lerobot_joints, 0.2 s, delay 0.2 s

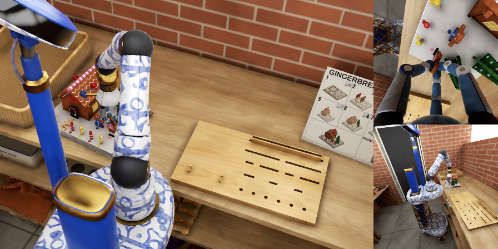R joints -15 36 28 109 -21 42 61, 398 266 914, -5 0 -100, 99 -11 -5, 5, tips 0 -13 147, 7 6 144, -6 6 144. Torso joints 576. Base. Camera -697 -444 2216, 65 24 -72, 38 -92 3
{"j1.pos": -15.4, "j2.pos": 35.9, "j3.pos": 27.6, "j4.pos": 109.4, "j5.pos": -21.3, "j6.pos": 42.3, "j7.pos": 61.5, "grip.pos": 3, "thumb_x.pos": 0.0, "thumb_y.pos": -12.8, "thumb_z.pos": 146.6, "index_x.pos": 6.8, "index_y.pos": 6.4, "index_z.pos": 144.0, "middle_x.pos": -6.2, "middle_y.pos": 6.3, "middle_z.pos": 144.5, "t1.pos": 575.7, "forward.pos": 0.0, "left.pos": 0.0, "turn_left.pos": 0.0}

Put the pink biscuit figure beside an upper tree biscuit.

{"j1.pos": -13.6, "j2.pos": 37.8, "j3.pos": 28.6, "j4.pos": 109.1, "j5.pos": -19.8, "j6.pos": 41.5, "j7.pos": 59.2, "grip.pos": 0, "thumb_x.pos": 0.0, "thumb_y.pos": -1.7, "thumb_z.pos": 141.4, "index_x.pos": -0.1, "index_y.pos": 0.0, "index_z.pos": 139.2, "middle_x.pos": 1.7, "middle_y.pos": -1.1, "middle_z.pos": 138.7, "t1.pos": 575.7, "forward.pos": 0.0, "left.pos": -0.1, "turn_left.pos": 0.0}
